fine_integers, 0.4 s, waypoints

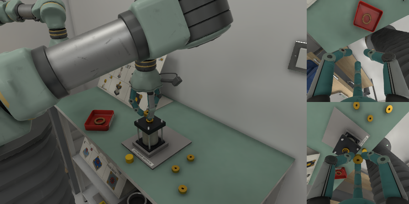R 478 -128 183, 0 0 -100, -100 -5 0, 20, tips 0 -18 146, 16 9 146, -16 9 146. L 411 259 219, -1 0 -100, 0 -100 0, 34, tips 0 25 146, 21 -13 147, -22 -13 147. Base. Camera 81 -571 566, 60 63 -50, 71 -70 -3
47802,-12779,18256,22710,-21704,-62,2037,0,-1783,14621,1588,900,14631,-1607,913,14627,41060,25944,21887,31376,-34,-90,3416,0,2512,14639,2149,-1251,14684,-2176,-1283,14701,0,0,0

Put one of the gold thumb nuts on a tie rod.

48003,-12519,15584,22870,-21493,-48,578,0,-739,14146,208,137,13870,-204,178,13897,41072,25932,21887,31385,-33,-93,3418,0,2491,14716,2183,-1261,14695,-2162,-1285,14706,-1,-6,2
